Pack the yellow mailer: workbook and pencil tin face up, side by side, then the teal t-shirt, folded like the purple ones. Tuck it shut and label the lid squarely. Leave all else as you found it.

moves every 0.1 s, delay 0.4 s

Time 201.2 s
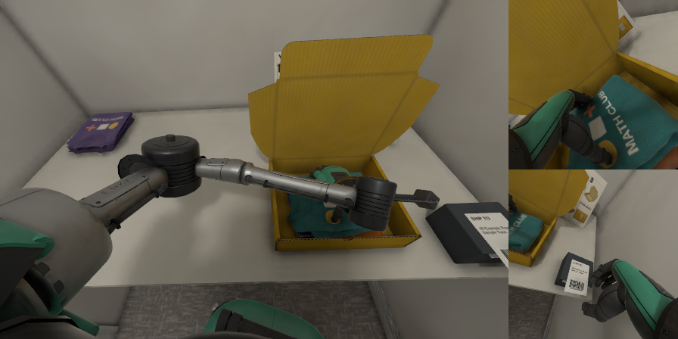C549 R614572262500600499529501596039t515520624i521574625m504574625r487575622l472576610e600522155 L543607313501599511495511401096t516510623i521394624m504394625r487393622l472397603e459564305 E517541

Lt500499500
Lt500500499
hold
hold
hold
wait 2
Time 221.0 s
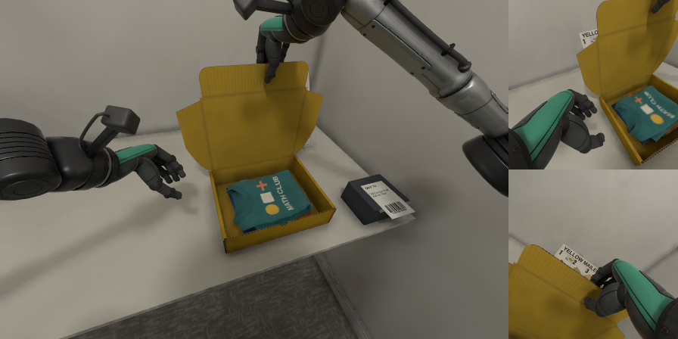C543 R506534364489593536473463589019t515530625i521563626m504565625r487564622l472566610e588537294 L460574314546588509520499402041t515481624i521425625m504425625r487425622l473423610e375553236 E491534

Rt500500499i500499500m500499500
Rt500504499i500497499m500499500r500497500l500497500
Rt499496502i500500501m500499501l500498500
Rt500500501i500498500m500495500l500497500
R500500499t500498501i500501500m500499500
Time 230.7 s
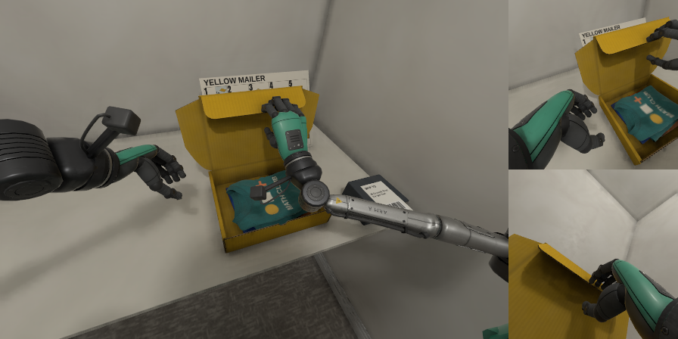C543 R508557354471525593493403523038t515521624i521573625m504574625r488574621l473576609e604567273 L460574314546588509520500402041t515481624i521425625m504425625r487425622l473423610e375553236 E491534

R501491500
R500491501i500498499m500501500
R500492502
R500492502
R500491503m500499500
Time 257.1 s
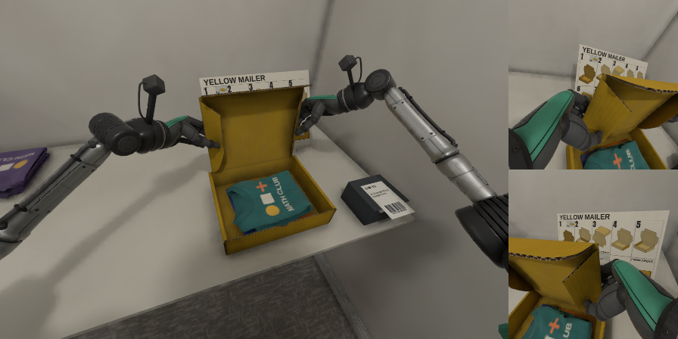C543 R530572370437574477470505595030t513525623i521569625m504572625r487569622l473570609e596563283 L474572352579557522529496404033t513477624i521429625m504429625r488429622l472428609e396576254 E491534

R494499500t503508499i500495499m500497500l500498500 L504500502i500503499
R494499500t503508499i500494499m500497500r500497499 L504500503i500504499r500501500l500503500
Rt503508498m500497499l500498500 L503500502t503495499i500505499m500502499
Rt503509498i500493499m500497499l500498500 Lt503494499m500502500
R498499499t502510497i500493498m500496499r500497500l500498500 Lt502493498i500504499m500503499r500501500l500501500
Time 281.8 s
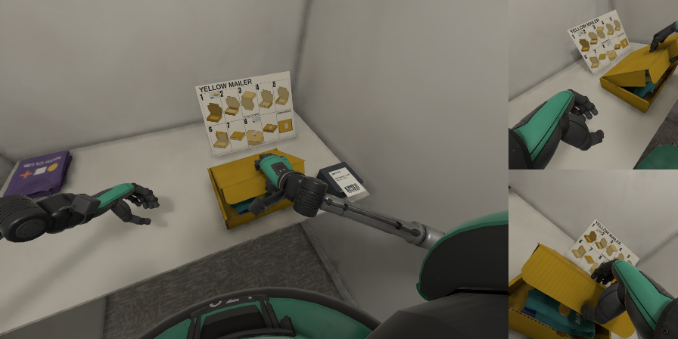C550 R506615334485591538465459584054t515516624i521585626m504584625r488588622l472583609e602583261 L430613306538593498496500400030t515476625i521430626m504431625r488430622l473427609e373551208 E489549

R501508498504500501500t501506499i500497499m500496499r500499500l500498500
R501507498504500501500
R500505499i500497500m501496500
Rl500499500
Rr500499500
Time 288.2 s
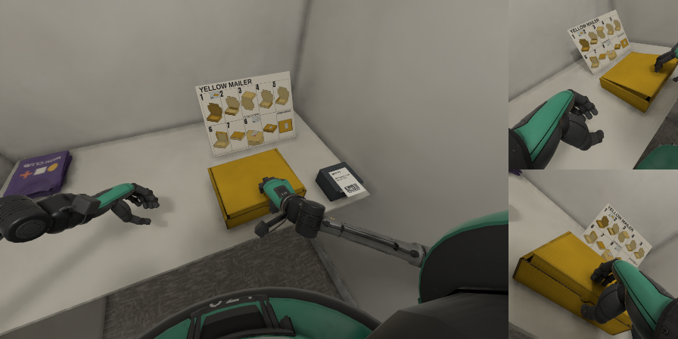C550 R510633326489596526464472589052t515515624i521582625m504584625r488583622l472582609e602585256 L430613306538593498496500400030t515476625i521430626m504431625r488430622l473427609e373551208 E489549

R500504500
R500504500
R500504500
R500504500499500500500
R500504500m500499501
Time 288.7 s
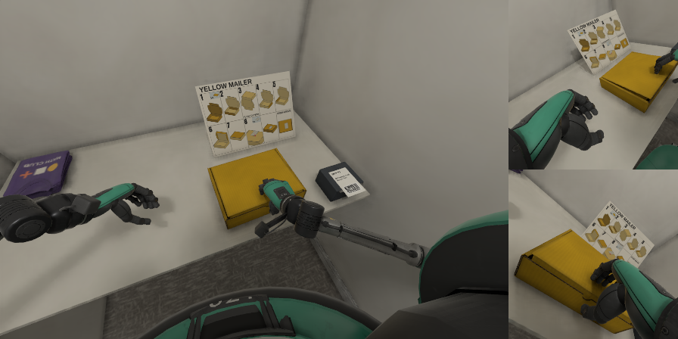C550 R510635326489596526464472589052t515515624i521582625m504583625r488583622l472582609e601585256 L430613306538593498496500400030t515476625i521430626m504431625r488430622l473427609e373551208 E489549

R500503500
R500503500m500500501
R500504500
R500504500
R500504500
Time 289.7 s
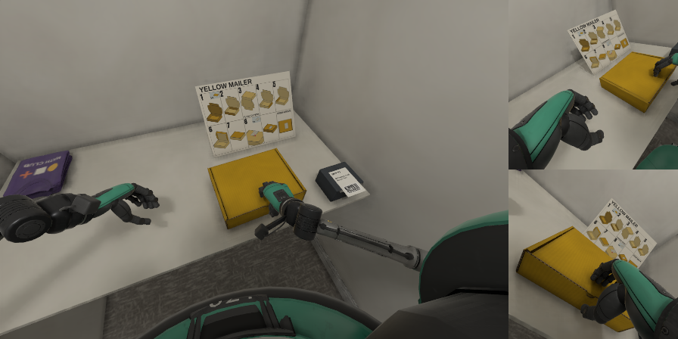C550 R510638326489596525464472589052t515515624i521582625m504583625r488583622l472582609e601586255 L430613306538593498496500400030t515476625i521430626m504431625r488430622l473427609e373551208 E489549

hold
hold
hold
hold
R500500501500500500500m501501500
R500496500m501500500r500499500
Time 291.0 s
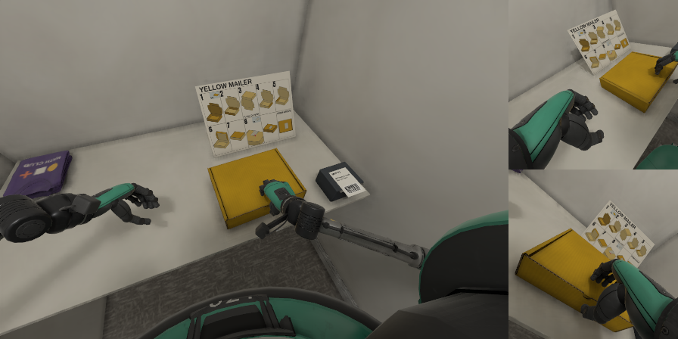C550 R511632325489596527464471589052t515515624i521581625m505583625r488582622l472583609e604583254 L430613306538593498496500400030t515476625i521430626m504431625r488430622l473427609e373551208 E489549

R541497495511503504500t500501500i500498500r500498500l500498500
R541501495512504503500t500503500m500499500
R541504495512506502500t500508500i500496500m500498500r500498500l500498500
R541506494513506503500t499500500i500498500m500497500l500499500
R542508494513506503500t500504499i500497500m500498500r500498500l500499500
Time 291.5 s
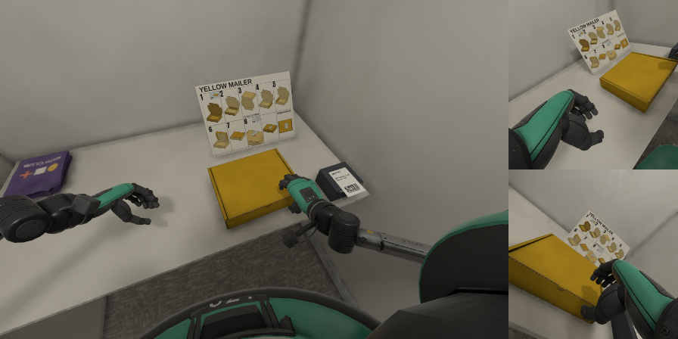C550 R528624323485588544471453584049t515516624i521579625m504581625r487580622l473582609e618564247 L430613306538593498496500400030t515476625i521430626m504431625r488430622l473427609e373551208 E489549

R542509495513507503500t500497500i500500501m500498500l500499500
R541509496513507503500i500501500m500501500r500498500l500498500
R539510497513507503500t500502500i500499500m500499500e499506491
R537510498514506503500t500500501r500498500
R535510499515504502500t500502500m500500501l500499500
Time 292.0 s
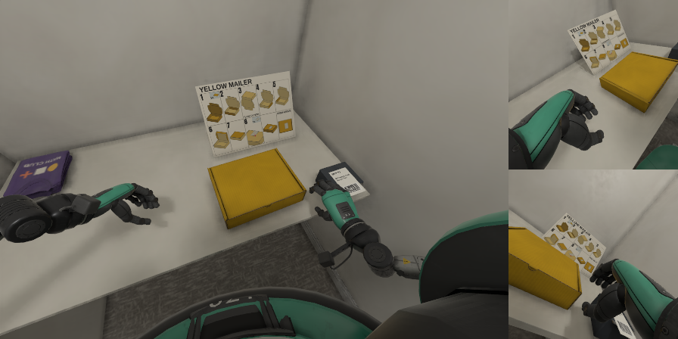C550 R550625321486575564483434573042t515520624i521576625m504578625r487578622l473580609e622553244 L430613306538593498496500400030t515476625i521430626m504431625r488430622l473427609e373551208 E489549

R534511499515501502500t500507499i500496500m500498500l500499500
R533512499515500502500t500499500i500499500m500497500
R531512500515500502500t500503500i500499500m500499500r500499500l500499500
R529513502514500502500t500496501m500498500
R527512504513501502500t500499500m500500501r500498500l500498500
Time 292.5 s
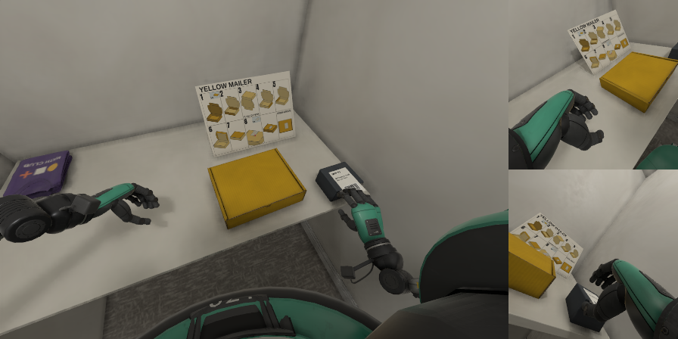C550 R570630321489555583493416555041t515520624i521575625m504578625r488575622l472578609e621559238 L430613306538593498496500400030t515476625i521430626m504431625r488430622l473427609e373551208 E489549

R523510507512501502500m500498500r500499500l500499500
R516508510510500501500m500499500r500499500l500499500
R509506512507500501500t500505499i500498500l500499500
R505504511504501501500t500501500i500499500m500498500
R502501506t500502500m500499500
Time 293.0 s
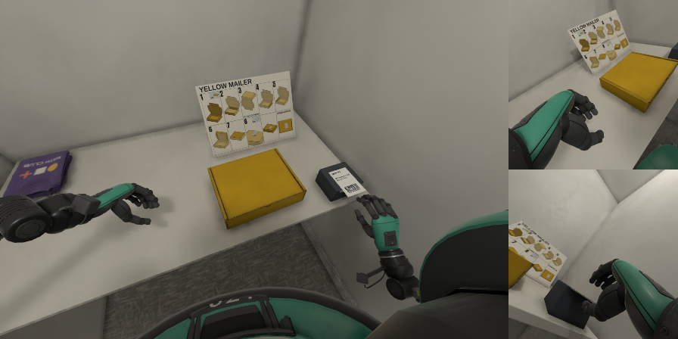C550 R586635322488531594496405530038t515521624i521573625m504575626r488574622l472576609e613573235 L430613306538593498496500400030t515476625i521430626m504431625r488430622l473427609e373551208 E489549

Rt500498501m500499500
hold
hold
R500500503i500499500m500499500r500499500l500499500
R499500506t500502500i500498500m500497500r500497500l500498500
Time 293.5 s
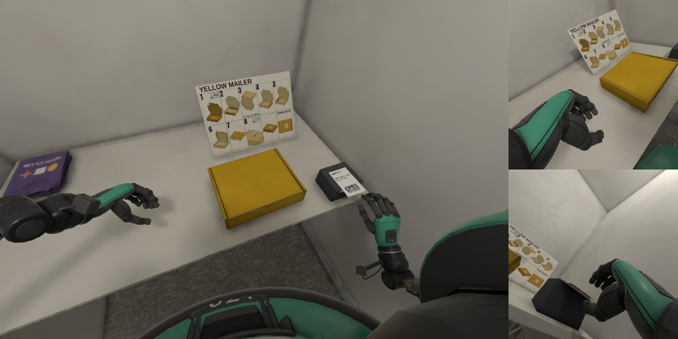C550 R590637327487521597498402521034t515523624i521572625m504573625r488573622l472575609e609579237 L430613306538593498496500400030t515476625i521430626m504431625r488430622l473427609e373551208 E489549

R497500509t500504499i500499500m500499500
R496501512t500509498i500497499m500498499r500496500l500497500
R496501514t500502500i500497500m500498500r500498500e497503510
R496501513t500503500i500499500r500497500l500497500e498502511
R497500512t500498501i500501501
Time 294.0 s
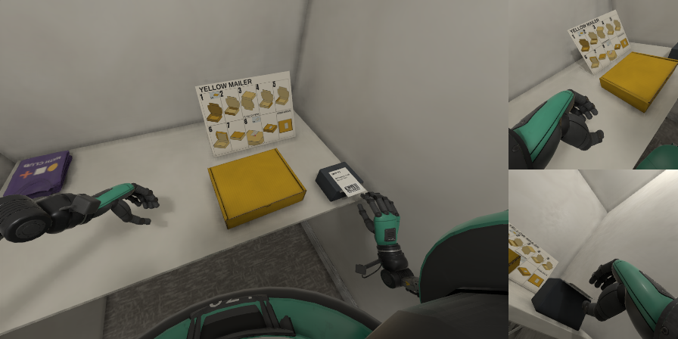C550 R589637328488521597498402521034t515522625i521571625m504571625r488572622l472574609e609580238 L430613306538593498496500400030t515476625i521430626m504431625r488430622l473427609e373551208 E489549

R497500510l500498500
R497500508t500504500i500498500m500498500
R498500505t500501500i500498500
R499500502t500503500i500498500
Rt500498500i500498500m500499500
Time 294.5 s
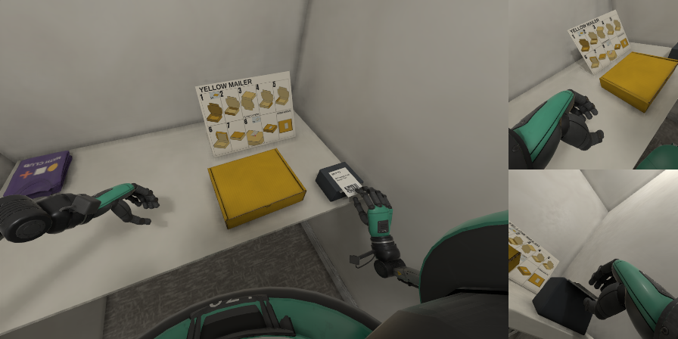C550 R587637335488521597498402521027t515527624i521570625m504569625r488567622l472570609e607582242 L430613306538593498496500400030t515476625i521430626m504431625r488430622l473427609e373551208 E489549

Rt500501500i500498500m500497500r500497500l501497500
Ri500499500m500499500
Rt500507498i500497499m500499499
Rt500499500i500499500m500499500l500499500
Rt500505499i500497500m500498500
Rt501509498i500495499m500497499
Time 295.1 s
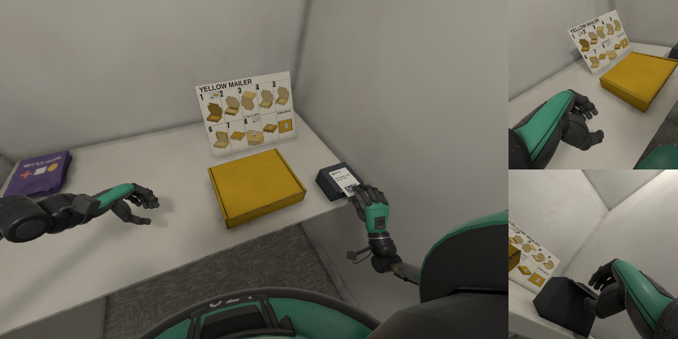C550 R587638337488521597498402521022t515529624i521566625m504565625r488565622l473567609e607582242 L430613306538593498496500400030t515476625i521430626m504431625r488430622l473427609e373551208 E489549

Rt500499501i500499500m500499500
Rt500499500i500499500m500499500
Rt500503499i500497500m500498500r500497500l500497500
Rt500500501i500498501m500497501
Rt500502500i500499500m499500500r500497500
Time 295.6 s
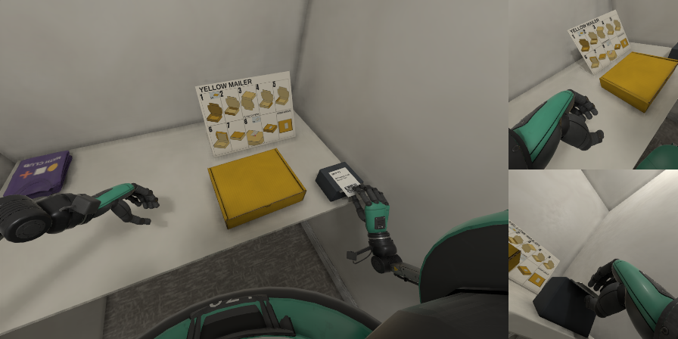C550 R587638337488521597498402521010t516537623i521562624m504563624r488564622l473566609e607582242 L430613306538593498496500400030t515476625i521430626m504431625r488430622l473427609e373551208 E489549

Rt499496501m500499500
Rt500501500i500498500m500499500r500496500l500497500
Rt500507498i500495499m501497499r500497500
Rt500502500i500497500m500497500
Rt500503499i500498499l500499500
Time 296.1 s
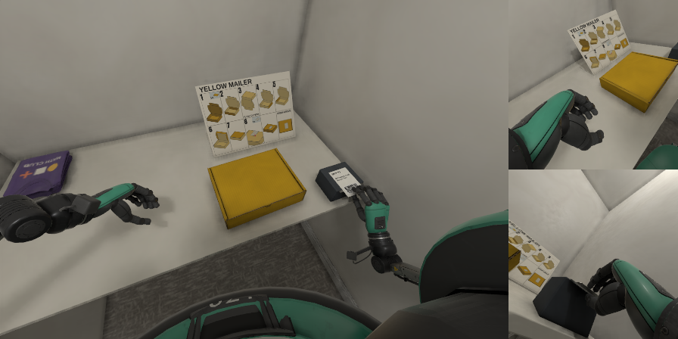C550 R587638337488521597498402521011t515535624i521560625m504561625r488561622l473563609e607582242 L430613306538593498496500400030t515476625i521430626m504431625r488430622l473427609e373551208 E489549

Rt500496502i500500501
Rt500500501i500499500
Rt501507498i500496499m500499499
Rt500501500i500499500m500499500
Rt500500501i500501501m500498501r500497500l500497500
Rt499500502m500497501r500495500l500495500
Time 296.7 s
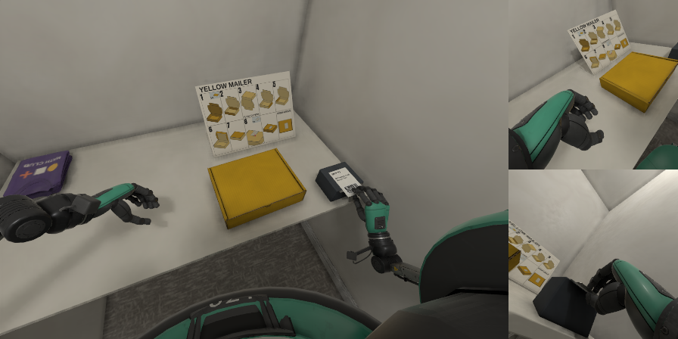C550 R587638337488521597498402521006t515536624i521557625m504558625r488558622l472560609e607582242 L430613306538593498496500400030t515476625i521430626m504431625r488430622l473427609e373551208 E489549

Rm500495500r500495500l500495500
Rt500505500m500499500r500495500l500495500
Rt501505498i500495499m500498499r500499499l500496500
Rt501511495i500492497m500497498r500497499
Rt502515493i500490496m501495497r500496498
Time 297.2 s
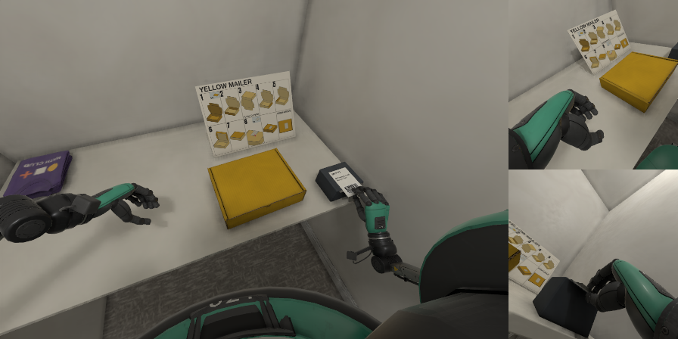C550 R587637337488521597498402521002t515540625i521557626m504555626r488554622l472556609e607582243 L430613306538593498496500400030t515476625i521430626m504431625r488430622l473427609e373551208 E489549

R500500500i500492497r500497499
Rt502515494i499492497m500495498r501497499l500499500
Rm500495498
hold
Ri500492497
hold
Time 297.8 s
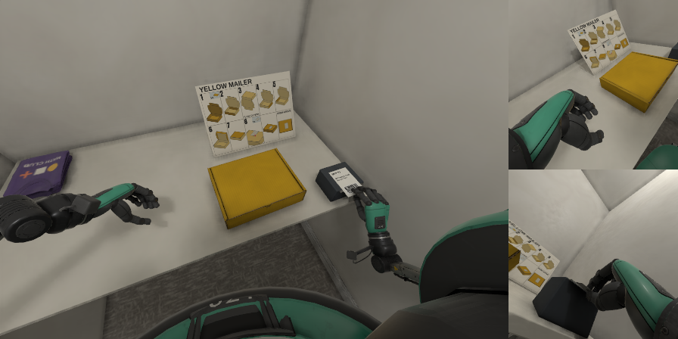C550 R587637337488521597497402521000t515542624i521554625m504554625r488553622l472551609e607582243 L430613306538593498496500400030t515476625i521430626m504431625r488430622l473427609e373551208 E489549

hold
R500499499
R500497500499500500500
R499496500498500500500
R499495500497500500500
R500495500497500499500
R500495500498499499500
R500495500498500500500
R500495500498500500500
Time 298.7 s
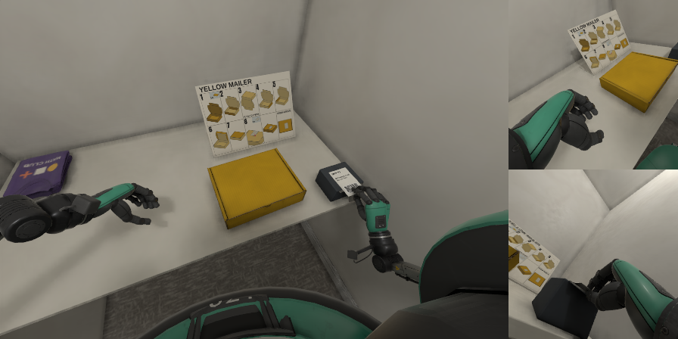C550 R586636337488524596497403524000t515542624i521554625m504554625r488552622l472551609e608580242 L430613306538593498496500400030t515476625i521430626m504431625r488430622l473427609e373551208 E489549

R500495500498500500500
R499495500498500500500
R499495500497500500500
R500495500
R500495500498500500500
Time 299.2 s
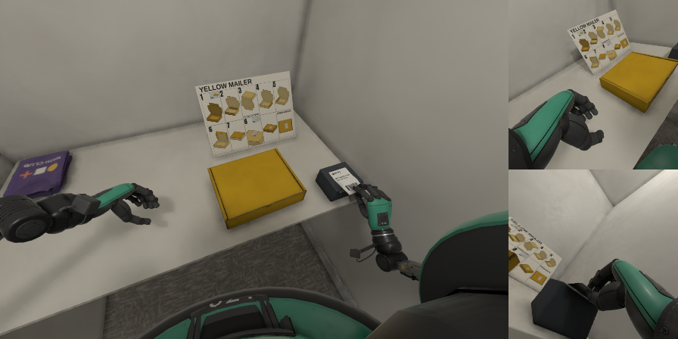C550 R586634337488528595496404527000t515543623i521554625m504554625r488551621l472551609e612576242 L430613306538593498496500400030t515476625i521430626m504431625r488430622l473427609e373551208 E489549

R500495501498500499500
R499496501498500499500
R500498501
hold
hold
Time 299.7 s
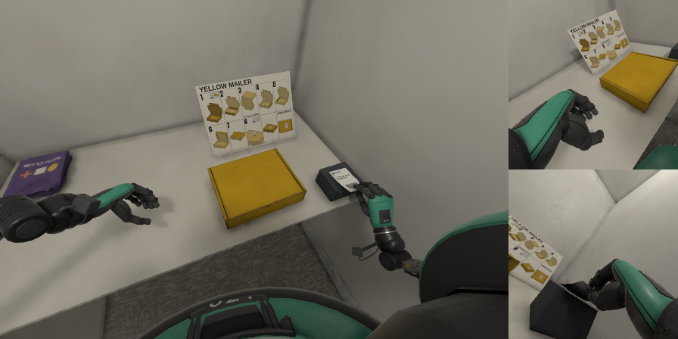C550 R586632338488532594496405532000t515543623i521554625m504554625r488551621l472551609e614572242 L430613306538593498496500400030t515476625i521430626m504431625r488430622l473427609e373551208 E489549

hold
R500498500
R500496501499500500500t501513495i499492497
R500495502
R499494502499500500500
R499494502499500500500
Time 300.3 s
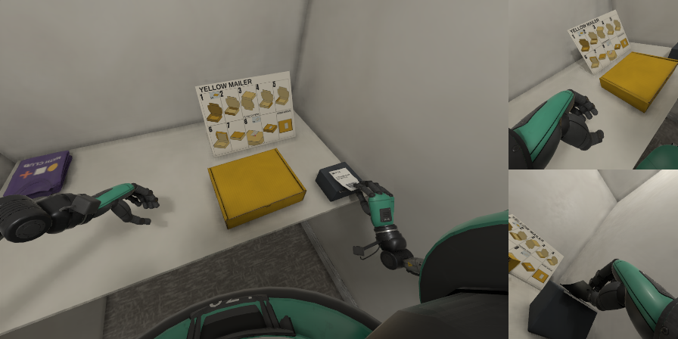C550 R586631338488533594495406533000t515543623i521554625m504554625r488550621l472551609e615571242 L430613306538593498496500400030t515476625i521430626m504431625r488430622l473427609e373551208 E489549

R499494502499500500500
R499494502499500500500
R499494502499500500500
R499494502499500500500
R500494502499500500500
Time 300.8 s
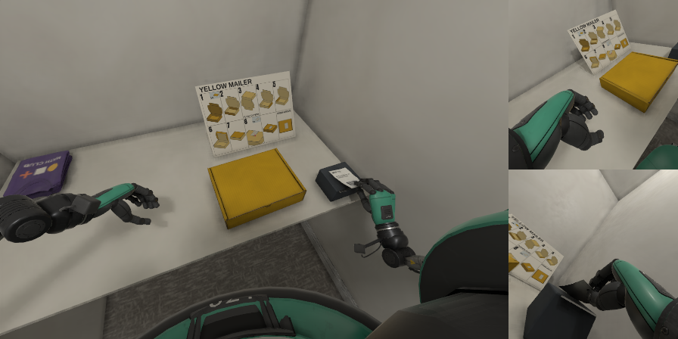C550 R586628339488535593495406534000t515543623i521554625m504554625r488550621l472551609e617567243 L430613306538593498496500400030t515476625i521430626m504431625r488430622l473427609e373551208 E489549

R499494503499500500500
R499494503
R499495502499500499500
R499495502
R499494503499500500500
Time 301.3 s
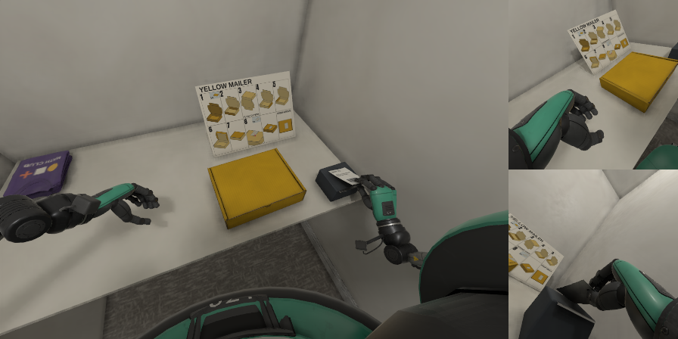C550 R586625340488537592496407536000t515543623i521554625m504554625r488550621l472551609e618564244 L430613306538593498496500400030t515476625i521430626m504431625r488430622l473427609e373551208 E489549

R499494503499500500500
R499495502499500500500
R499495502499500500500
R499494503499500500500t501512496i500491497m500495498
R499494503499500500500
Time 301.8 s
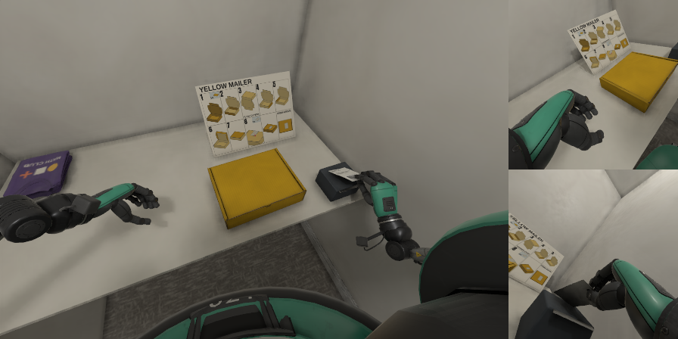C550 R585623341488538592495408538000t515543623i521554625m504554625r488550621l472551609e620561245 L430613306538593498496500400030t515476625i521430626m504431625r488430622l473427609e373551208 E489549

R499494503499500500500
R499494503499500500500
R498495502499500500500
R499495502499500500500
R499494503499500500500
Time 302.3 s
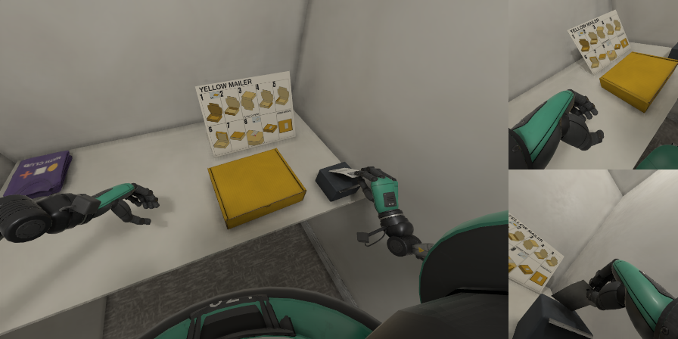C550 R584620343488540591495409540000t515543624i522554625m504554625r488550621l472551609e621557247 L430613306538593498496500400030t515476625i521430626m504431625r488430622l473427609e373551208 E489549

R499494503499500499500
R499494502499500499500
R499494502499500500500
R499494502499500500500
R499494502499500500500i499490496
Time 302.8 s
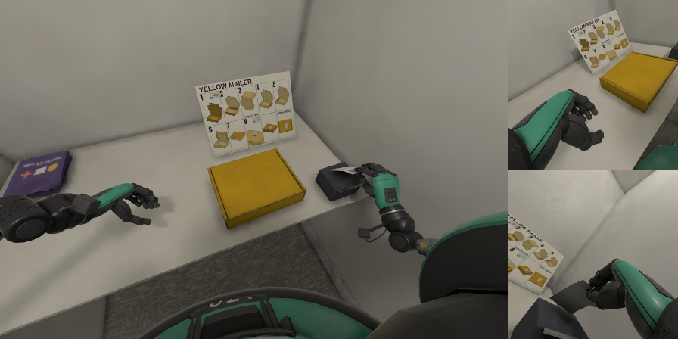C550 R584617344488542590495409542000t515543624i522554625m504554625r488550621l472551609e622554249 L430613306538593498496500400030t515476625i521430626m504431625r488430622l473427609e373551208 E489549

R499494502499500500500
R500494502499500500500
R500494502499500500500
R499494502498500500500
R499494502
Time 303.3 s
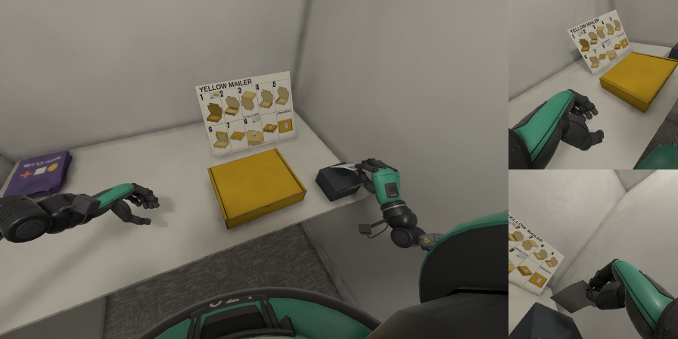C550 R583614345488544589494410544000t515543624i522554625m504554625r488550621l472551609e623549251 L430613306538593498496500400030t515476625i521430626m504431625r488430622l473427609e373551208 E489549

R499494501
R500494501499500500500
R500495501
hold
hold
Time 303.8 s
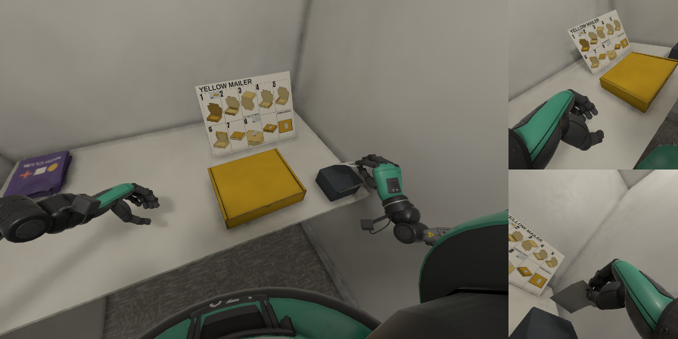C550 R583611346488546588494411546000t515543624i522554625m504554625r488550621l472551609e623544255 L430613306538593498496500400030t515476625i521430626m504431625r488430622l473427609e373551208 E489549

R499499500
R493499500500500499500
R485499501
R476500501500499499500
R470500501501499499500
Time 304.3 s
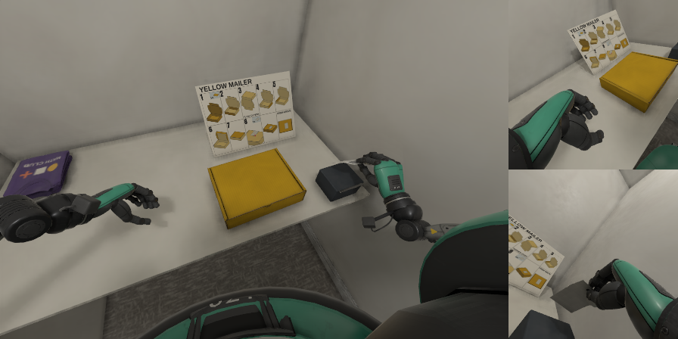C550 R583610346488547587494412547000t515543624i522554625m504554625r488550621l472551609e623541256 L430613306538593498496500400030t515476625i521430626m504431625r488430622l473427609e373551208 E489549

R467499502501499499500
R466499502501499499500
R466500501501499498500
R466500500
R466500501500498499500
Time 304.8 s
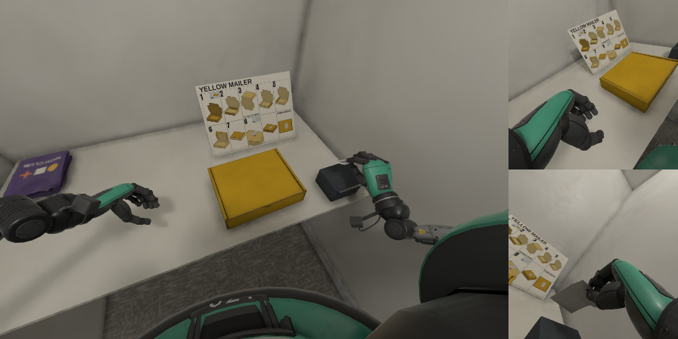C550 R570610347489547588492412546000t515543624i522554625m504554625r488550621l472551609e622552251 L430613306538593498496500400030t515476625i521430626m504431625r488430622l473427609e373551208 E489549

R466500501500498499500
R467500500501498499500
R467500500501498499500
R467500500
R466501500500499499500
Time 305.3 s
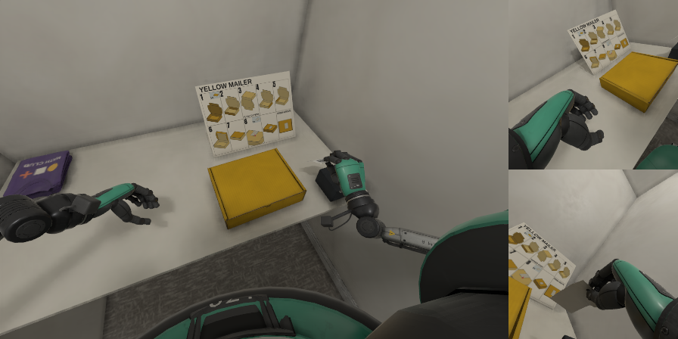C550 R552609348489546588489411545000t515543624i522554625m504554625r488550621l472551609e617568246 L430613306538593498496500400030t515476625i521430626m504431625r488430622l473427609e373551208 E489549

R466501500501499498500
R467502500
R467504499500499499500e481520505
R467504499500498499500t501511495i498489495m501494497e480518506
R467505500501498499500
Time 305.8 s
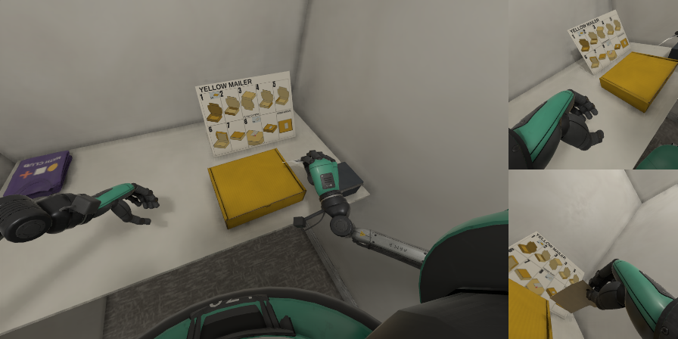C550 R536610348488545588486411544000t515543624i522554625m504554625r488550621l472551609e607582245 L430613306538593498496500400030t515476625i521430626m504431625r488430622l473427609e373551208 E489549

R467505499501499499500
R467506498501499499500i500491496
R468506498500499499500
R471506499500499499500
R475506499500499499500
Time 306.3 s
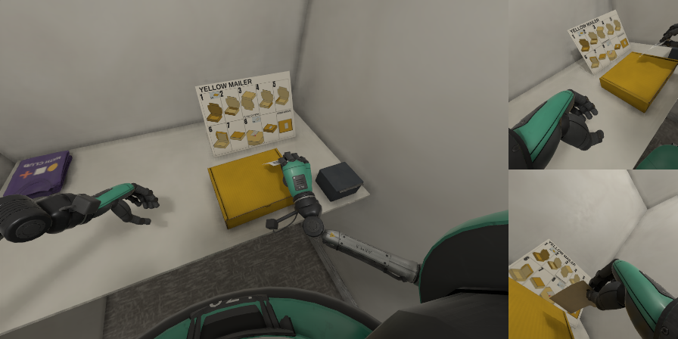C550 R518612348488544589483411542000t515542624i520553625m504553625r488550621l472551609e595592247 L430613306538593498496500400030t515476625i521430626m504431625r488430622l473427609e373551208 E489549

R481504499
R487502499500499500500
R493501500
hold
hold
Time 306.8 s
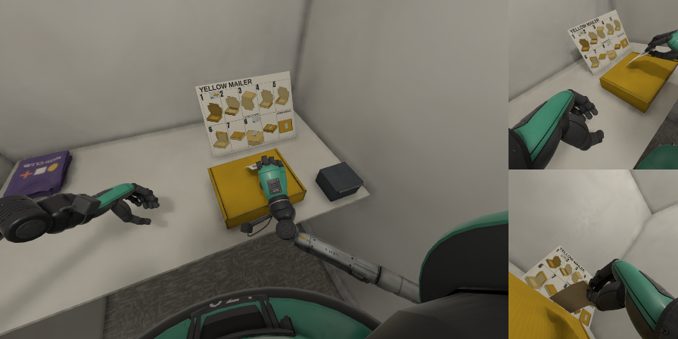C550 R503615348488544589481411542000t515542623i521553625m505553625r488550621l472551609e584599249 L430613306538593498496500400030t515476625i521430626m504431625r488430622l473427609e373551208 E489549

hold
hold
R500503501500501500500 L503500503500502501500
R500507502 L507501507501505502500
R500508502500501499500 L512500512502509503500
R500508501 L516501515502511504500
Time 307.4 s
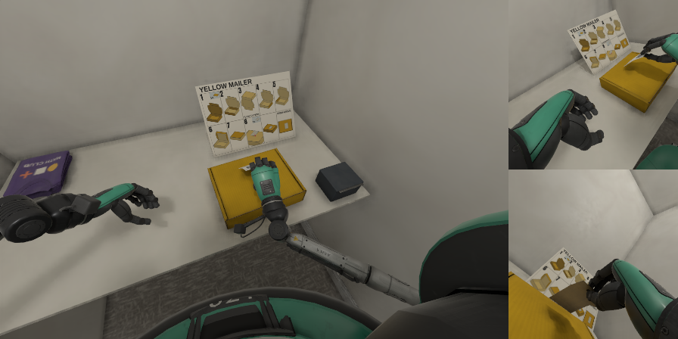C550 R500616348487544589481411541000t515542623i521553625m505553625r488550621l472551609e582600249 L430613306538593498496500400030t515476625i521430626m504431625r488430622l473427609e373551208 E489549

R501508497 L518501516502512504500
R502508495498500500500 L518501516502512504500
R503509494 L517501516502512504500
R503510494498500499500 L517501516502512504500t500501500
R503511494498500499500 L517501515502512504500
